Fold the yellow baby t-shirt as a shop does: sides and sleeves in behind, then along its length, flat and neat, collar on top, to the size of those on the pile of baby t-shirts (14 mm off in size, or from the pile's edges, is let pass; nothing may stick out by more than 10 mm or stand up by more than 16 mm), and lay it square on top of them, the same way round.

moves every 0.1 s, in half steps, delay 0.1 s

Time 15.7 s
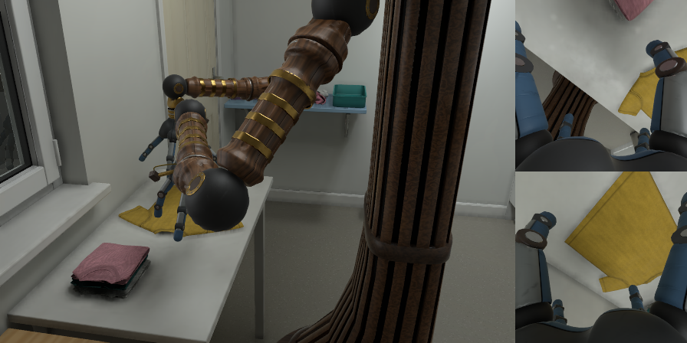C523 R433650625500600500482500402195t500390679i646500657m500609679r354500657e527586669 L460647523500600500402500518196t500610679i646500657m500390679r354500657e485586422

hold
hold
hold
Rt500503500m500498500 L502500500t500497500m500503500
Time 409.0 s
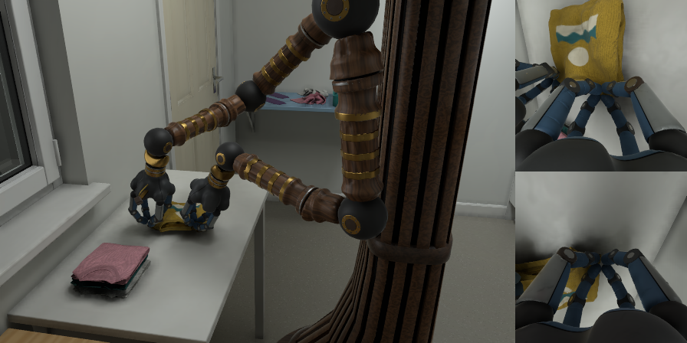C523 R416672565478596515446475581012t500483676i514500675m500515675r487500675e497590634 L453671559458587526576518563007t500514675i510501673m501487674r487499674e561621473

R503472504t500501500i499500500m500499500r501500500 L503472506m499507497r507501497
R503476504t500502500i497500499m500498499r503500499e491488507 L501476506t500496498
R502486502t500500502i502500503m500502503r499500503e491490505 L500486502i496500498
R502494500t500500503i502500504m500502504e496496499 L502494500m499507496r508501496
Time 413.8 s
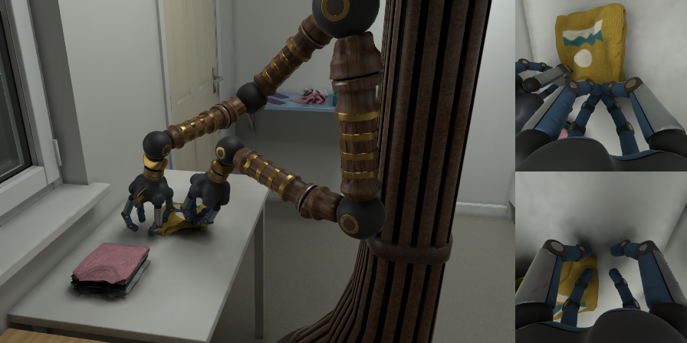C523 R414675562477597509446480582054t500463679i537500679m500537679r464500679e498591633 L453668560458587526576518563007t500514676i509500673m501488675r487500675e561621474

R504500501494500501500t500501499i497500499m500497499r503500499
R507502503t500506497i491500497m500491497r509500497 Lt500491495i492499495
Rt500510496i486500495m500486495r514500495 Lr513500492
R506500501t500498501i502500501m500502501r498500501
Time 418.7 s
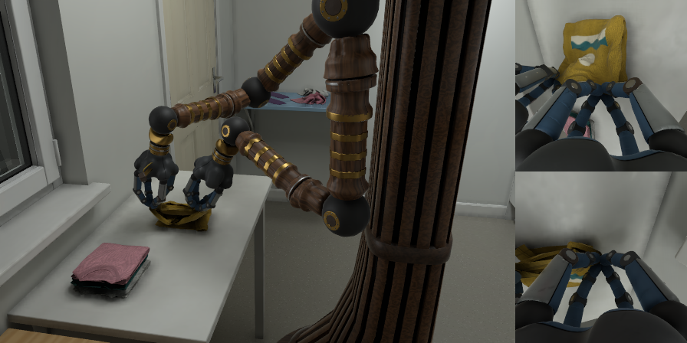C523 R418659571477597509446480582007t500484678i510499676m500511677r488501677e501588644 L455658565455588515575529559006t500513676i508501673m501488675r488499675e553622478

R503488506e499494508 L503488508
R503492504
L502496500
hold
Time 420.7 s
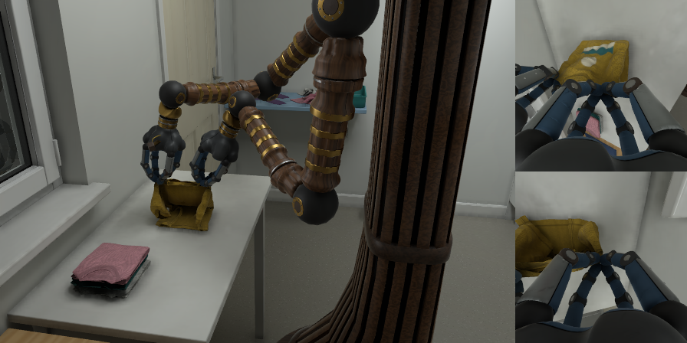C523 R421645587476597500446486583007t500484678i510499676m500511677r488501677e511586659 L458644581453588505575536556006t500513676i508501673m501488675r488499675e537622491

R507488535494500501500e528498526 L507486535494500501500
R509492535494500501500e528496526 L507490535494500501500
R510494539496502501500e532498525 L510494537496500501500
R510498539496502501500e534500523 L510498539496500501500
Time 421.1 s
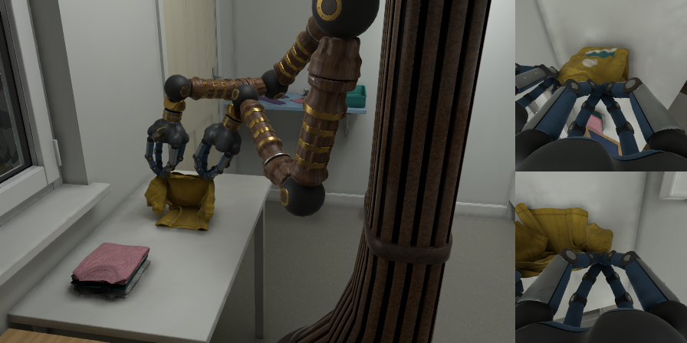C523 R423643595475597496446490584007t500484678i510499676m500511677r488500677e518586664 L459642589452588501574540554006t500513676i508501673m501488675r488499675e530620498

R510502539494500501500e536502523 L510502539494500501500
R510502539494500501500e536502521 L510502537494500501500
R508500523 L508500523
R503498506
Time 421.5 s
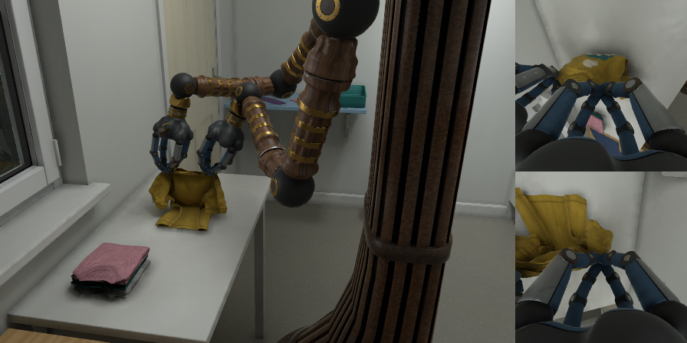C523 R424643604474596492447493584007t500484678i510499676m500511677r488500677e526586669 L461642597452587497574543552006t500513676i508501673m501488675r488499675e524617505

hold
hold
hold
hold
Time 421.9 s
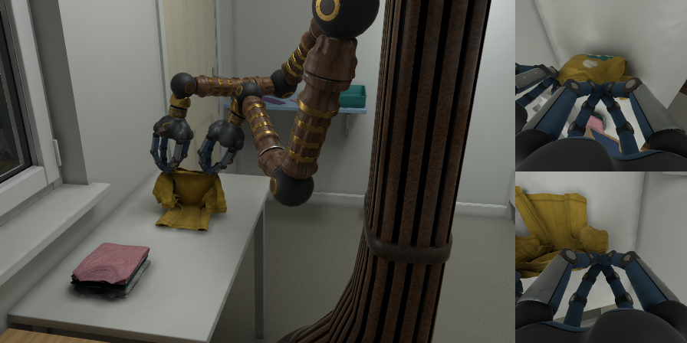C523 R424643604474596492447493584007t500484678i510499676m500511677r488500677e527586670 L461642597452588497574542553006t500513676i508501673m501488675r488499675e524617506

hold
hold
hold
hold
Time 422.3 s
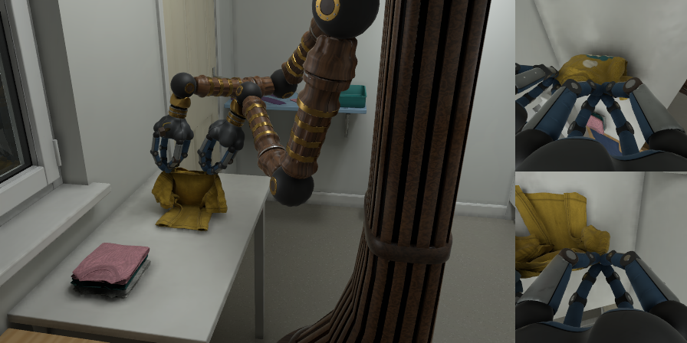C523 R424643604474596492447493584007t500484678i510499676m500511677r488500677e527586670 L461642598452588497574542552006t500513676i508501673m501488675r488499675e524617506

hold
hold
hold
hold
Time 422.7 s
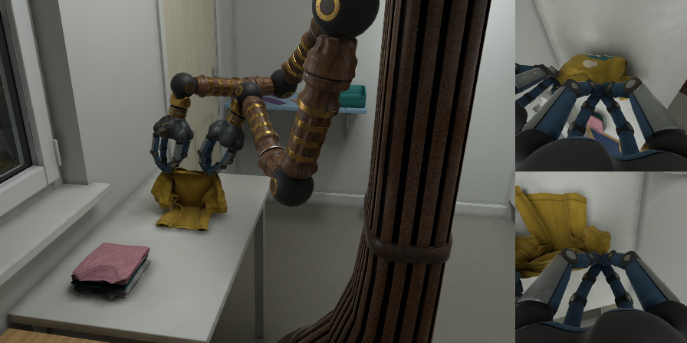C523 R424643604474596492447493584007t500484678i510499676m500511677r488500677e527586670 L461642598452588497574542553006t500513676i508501673m501488675r488499675e524617506

hold
hold
hold
hold
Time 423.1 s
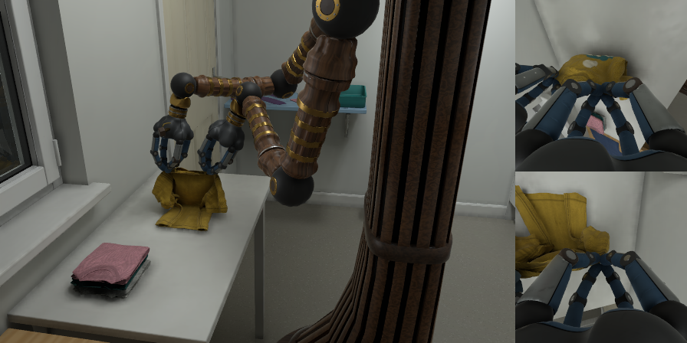C523 R424643604474596492447493584007t500484678i510499676m500511677r488500677e527586670 L461642598452588497574542553006t500513676i508501673m501488675r488499675e524617506

hold
hold
hold
R502500502 L502500500
R506502515498500502500 L504502516498500502500
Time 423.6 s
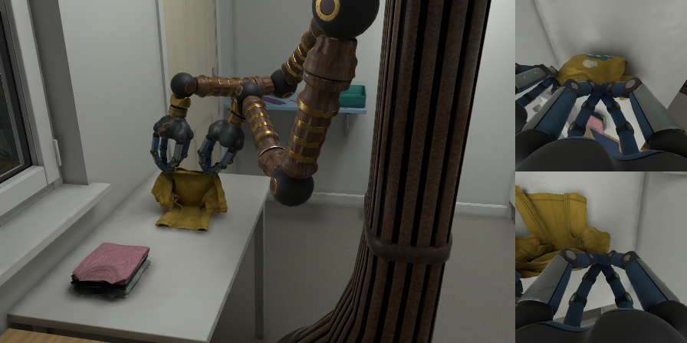C523 R424643604474596492447493584007t500484678i510499676m500511677r488500677e527586670 L461642598452588497574542553006t500513676i508501673m501488675r488499675e524617506

R509504533494500503500 L509504533494500503500
R510506541492500501500 L510506541494500501500
R511510543494500501500e533498517 L510510541494500501500
R510516539494500501500 L508514537494500501500
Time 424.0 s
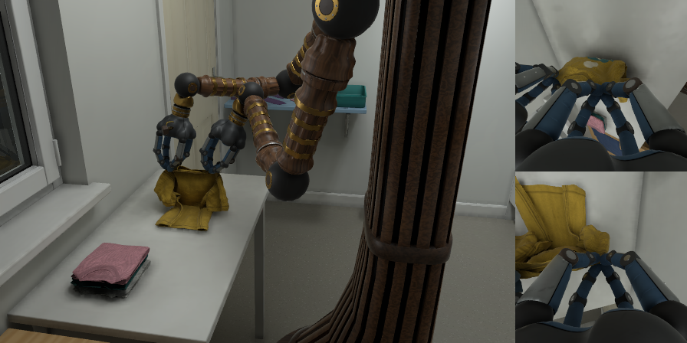C523 R426644610473596489447495585007t500484678i510499676m500511677r488500677e533587672 L462644604451587494573545551006t500513676i508501673m501488675r488499675e521615511

R510518537494500501500 L509518535496502501500
R509520533494500501500 L509520533496502501500
R509520533496500501500 L509520533496500501500
R509522533494500501500 L509522533494500501500
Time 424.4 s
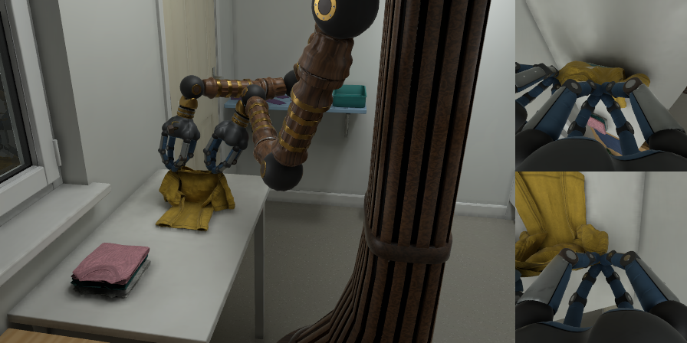C523 R427648619472595484447498585007t500484678i510499676m500511677r488500677e541588674 L464648612450586491573548549006t500513676i508501673m501488675r488499675e518611519

R509524531494500501500e525500506 L509524531494500501500
R507526531494500503500 L508524529496500501500
R506524527494500503500 L508524527496502501500
R508524523496500501500 L508524523496502501500
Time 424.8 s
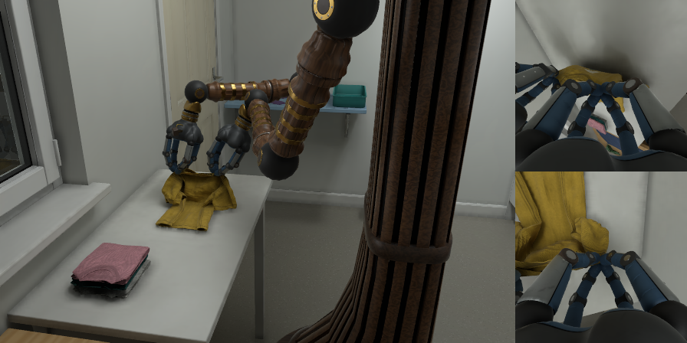C523 R429654626471594480447502585007t500484678i510499676m500511677r488500677e547588675 L465654619449585486572551547006t500513676i508501673m501488675r488499675e516607527

R507524521496500501500 L507524521496500501500
R505522519496500501500 L505522519
R505520517496500501500 L505520517498500500500
R506518515496500501500 L504518514498500500500
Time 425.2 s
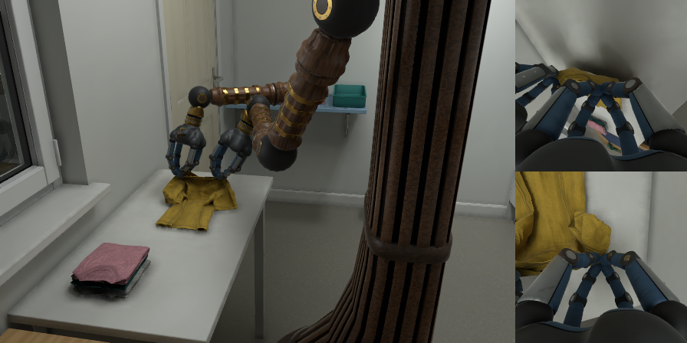C523 R430660631471593477447504584007t500484678i510499676m500511677r488500677e551590675 L467659625449584483572553545006t500513676i508501673m501488675r488499675e515604533

R504516512 L506516511498502500500
R503514510498500502500 L506514511498502500500
R503514510498500500500e504500501 L503514510498500500500
R503512510498500500500e501498504 L503512508498500500500
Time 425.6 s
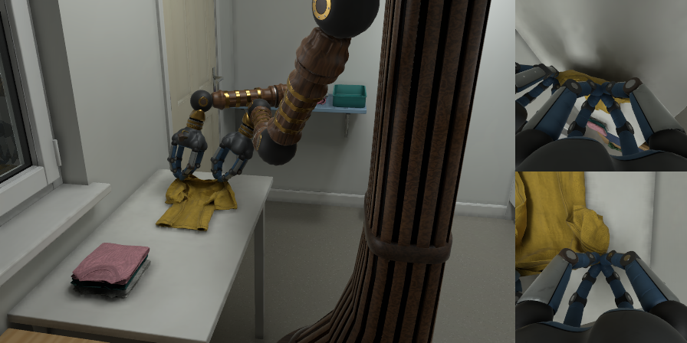C523 R430664635470592474447506584007t500484678i510499676m500511677r488500677e553591674 L467663628448583481572554543006t500513676i508501673m501488675r488499675e515601537

R503512508498500500500e502500502 L503510508
R505510505498500500500 L503510506498500500500
R503508504498500500500 L505508503
hold
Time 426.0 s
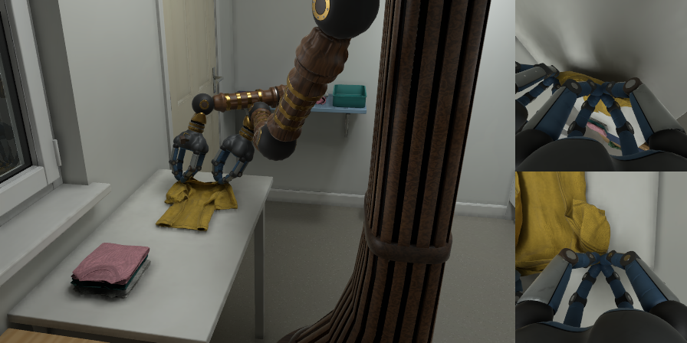C523 R431667637470591473447508584007t500484678i510499676m500511677r488500677e554591674 L467666630448583479572556542006t500513676i508501673m501488675r488499675e516599541

L502500498
hold
hold
hold
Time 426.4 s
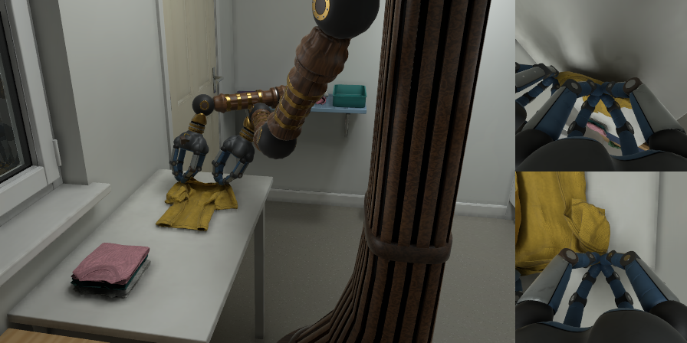C523 R431668637470591472446508584007t500484678i510499676m500511677r488500677e554591674 L468667630448583479572556542006t500513676i508501673m501488675r488499675e516599541

hold
L502496498
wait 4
R501496496 L501498496
hold
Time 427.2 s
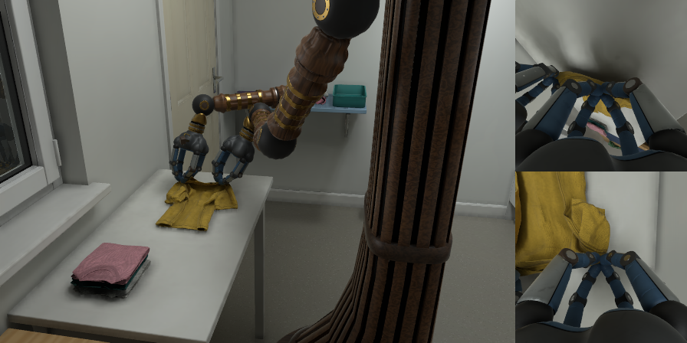C523 R431668637470591472447508584007t500484678i510499676m500511677r488500677e554591674 L468667630448583479572556542006t500513676i508501673m501488675r488499675e516599541

R501498496 L501498494 B500499500
R501498494 L501498494 B500498500
R501498492 L501498492 B500497500
R501498492 L501498492 B500496500
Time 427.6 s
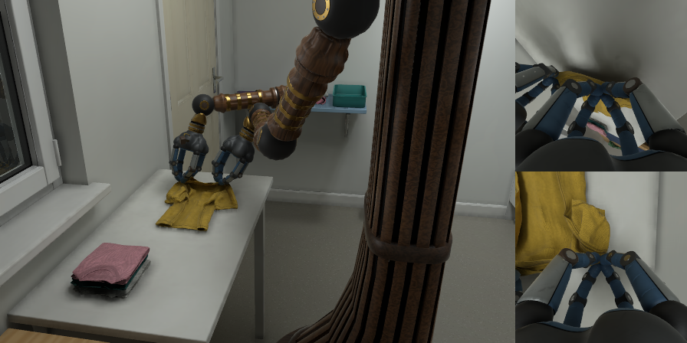C523 R431667637470591472447508584007t500484678i510499676m500511677r488500677e554591674 L468667630448583479572555542006t500513676i508501673m501488675r488499675e516599541

R500498490 L500498490 B500496500
R500498490 L500498488 B500496500
R500498488 L500498486 B500495500
R498498486 L498498486 B500494500
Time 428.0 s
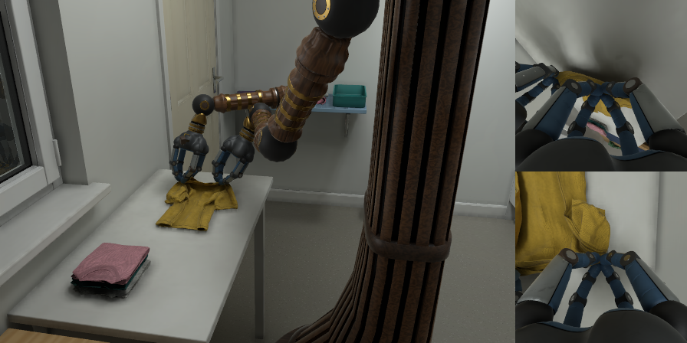C523 R431668637470591472447508584007t500484678i510499676m500511677r488500677e554592675 L468667630448583479572555542006t500513676i508501673m501488675r488499675e516601541

R498498486 L498498486 B500494500
R500498486 L500498484 B500493500
R499496482 L499498482 B500492500
R499498480 L497498482 B500492500
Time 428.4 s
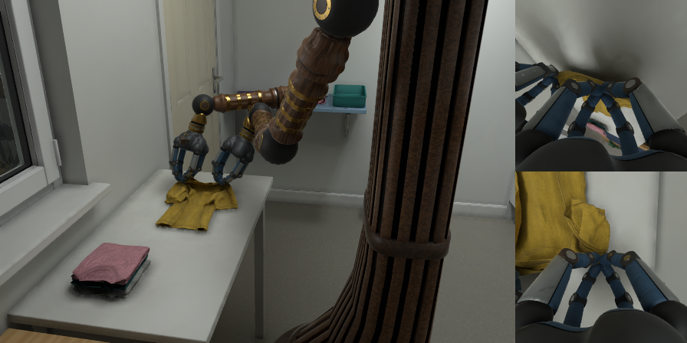C523 R431668637470591472447508584007t500484678i510499676m500511677r488500677e554593677 L468667630448583480572555542006t500513676i508501673m501488675r488499675e517602541

R497498480 L497498482 B500491500
R497498478 L499498480 B500491500
R499498478e491500497 L499500478 B500490500
R499498478e491500497 L496498476 B500490500
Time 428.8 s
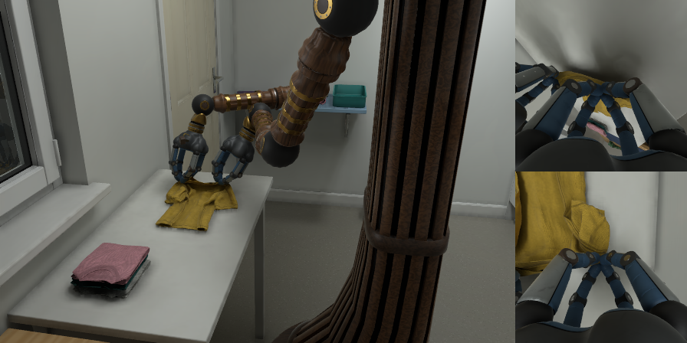C523 R431668636470591472446508584007t500484678i510499676m500511677r488500677e553594679 L468667630448583480572555542006t500513676i508501673m501488675r488499675e518605541

R497498478e491502495 L496498476 B500489500
R496498476e489504494 L498500476 B499489500
R498498474e489504494 L498498474 B499488500
R498498474e489504492 L498498472 B500488500
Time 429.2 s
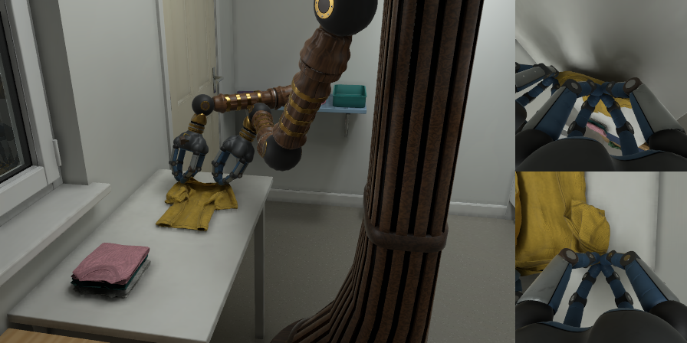C523 R431668637470591472447508584007t500484678i510499676m500511677r488500677e552594683 L468667630448583480572555542006t500513676i508501673m501488675r488499675e519607541

R496498472e489504492 L496498472 B500487499
R495498470e489504492 L496498472 B500487499
R497498470 L495500470 B500486500
R497498470 L495498470 B500486500
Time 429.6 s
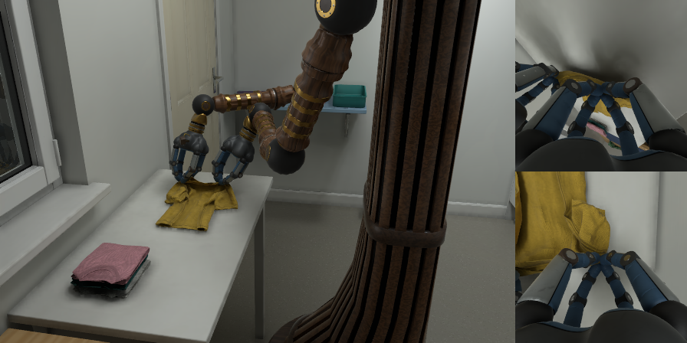C523 R431668637470591472447508584007t500484678i510499676m500511677r488500677e551595687 L468667630448583480572555542006t500513676i508501673m501488675r488499675e522610541

R495498470 L497498470 B500485500
R495496468 L497498468 B500485500
R495496466 L495498468 B500485500
R495498468 L495500468 B500485500
